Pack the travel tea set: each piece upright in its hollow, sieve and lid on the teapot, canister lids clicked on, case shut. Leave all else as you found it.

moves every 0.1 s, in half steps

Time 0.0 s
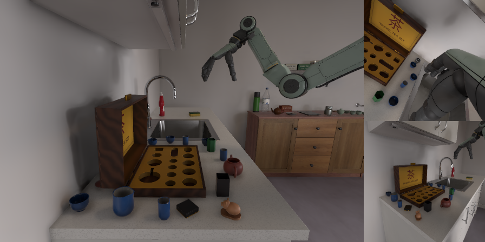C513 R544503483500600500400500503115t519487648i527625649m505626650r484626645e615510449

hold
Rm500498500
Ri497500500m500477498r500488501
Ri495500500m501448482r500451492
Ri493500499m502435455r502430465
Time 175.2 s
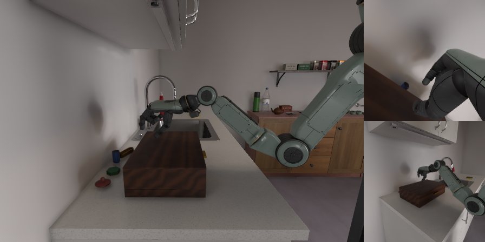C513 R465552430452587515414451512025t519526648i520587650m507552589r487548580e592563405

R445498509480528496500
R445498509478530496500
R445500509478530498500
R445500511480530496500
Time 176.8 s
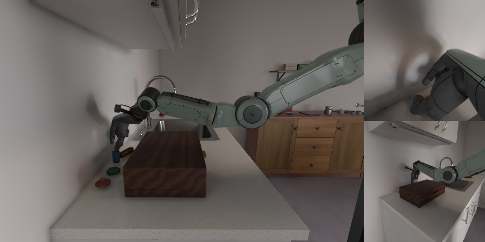C513 R429567435466594495442483580025t519526648i520587650m507552589r487548580e554529404

hold
hold
R502514502
R502528504
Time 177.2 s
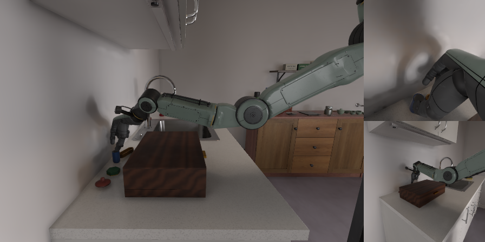C513 R429570435466594496442483580025t519526648i520587650m507552589r487548580e555530404

R502538504
R502538502
R502532500
R502522500
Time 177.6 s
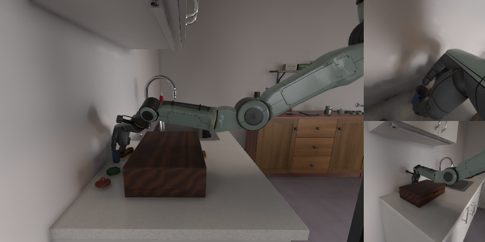C513 R430577436466594496442483580025t519526648i520587650m507552589r487548580e555531404

R500510500
R500504500
hold
Rt500501500i500499500
Rt500505500i500496500
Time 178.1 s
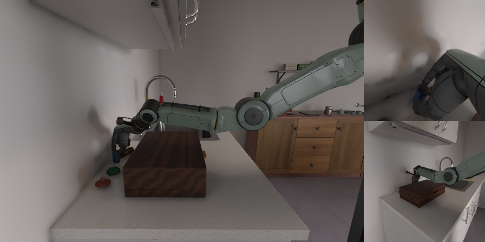C513 R430578436466594496442483580024t520526648i520586650m507552589r487548580e555531404

Rt500508500i501492500
Rt500510500i501490500
Rt500510500i501489500
Rt500501500i500498500
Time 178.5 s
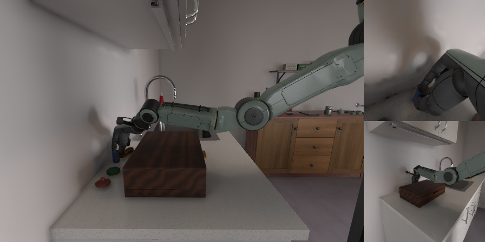C513 R430578436466594496442483580012t519534649i521579651m508552589r487548580e555531404

Rt500502499i500496499m500500499r500500499
Rt501507497i501492497m501500496r500500496
Rt501511497i501490497
Rm500500496r500500496
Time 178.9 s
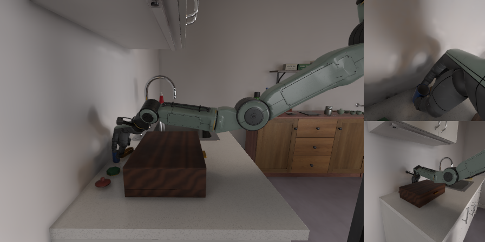C513 R430578436466594496442483580012t519534648i521577650m508552586r487548576e555531404

Rt501513497i501489497m500500496r500500497
Ri502489497m500500496r500500497
Rm500500496r500500497
R500496500m500500496r500501497
